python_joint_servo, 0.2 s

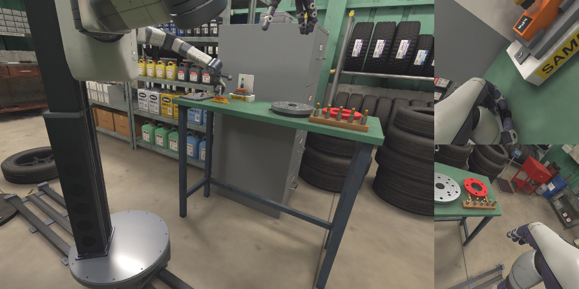R joints 91 56 -56 105 72 -97 42, 556 -286 1209, 0 0 -100, 100 0 0, 96, tips 15 -12 123, 21 106 124, 4 106 125, -13 107 122, -28 104 102. L joints 88 61 -112 94 47 -77 87, 556 469 877, -18 19 -97, -71 -71 -1, 6, tips 17 -31 106, 18 -61 107, 7 -44 74, -10 -41 66, -22 -39 59. Torso joints 710. Base. Camera 228 -903 1129, 23 90 -38, 97 -22 5
right.servo_j([1.591, 0.982, -0.981, 1.830, 1.260, -1.699, 0.728])
right.gripper.move(0.096)
right.move_thumb(0.015, -0.012, 0.123)
right.move_index(0.021, 0.106, 0.124)
right.move_middle(0.004, 0.106, 0.125)
right.move_ring(-0.013, 0.107, 0.122)
right.move_little(-0.028, 0.104, 0.102)
left.servo_j([1.544, 1.063, -1.960, 1.634, 0.817, -1.337, 1.517])
left.gripper.move(0.006)
left.move_thumb(0.017, -0.031, 0.106)
left.move_index(0.018, -0.061, 0.107)
left.move_middle(0.007, -0.044, 0.074)
left.move_ring(-0.010, -0.041, 0.066)
left.move_little(-0.022, -0.039, 0.059)
torso.move(0.710)
base.move(0.000, 0.000, 0.000)

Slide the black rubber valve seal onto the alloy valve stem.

right.servo_j([1.591, 0.981, -0.981, 1.830, 1.260, -1.700, 0.728])
left.servo_j([1.543, 1.062, -1.961, 1.632, 0.818, -1.335, 1.516])
left.gripper.move(0.003)
left.move_thumb(0.017, -0.033, 0.106)
left.move_index(0.018, -0.057, 0.107)
left.move_little(-0.021, -0.039, 0.059)
